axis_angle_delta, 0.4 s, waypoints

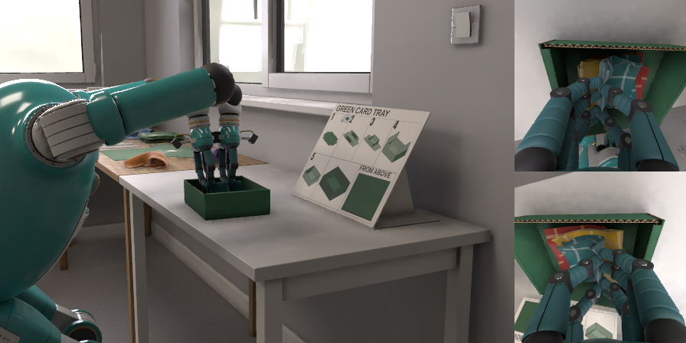R 475 69 66, 9 -21 -97, 1 98 -21, 0, tips 0 -7 145, 12 7 146, -12 5 147. L 534 69 67, -8 -20 -98, -2 -98 21, 0, tips 0 8 146, 12 -4 147, -12 -4 147. Base. Camera 8 -1454 365, 37 92 -17, 93 -37 -1

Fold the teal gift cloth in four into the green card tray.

right position: 0.0 0.4 0.2; gripper: 2.4; thumb: 0.0 -1.4 0.0; index: 0.0 1.3 0.1; middle: 0.0 1.4 0.0
left position: 0.0 0.4 0.2; gripper: 2.4; thumb: 0.0 1.2 -0.1; index: 0.0 -1.5 0.0; middle: 0.0 -1.6 -0.1
base: 0.0 0.0 0.0
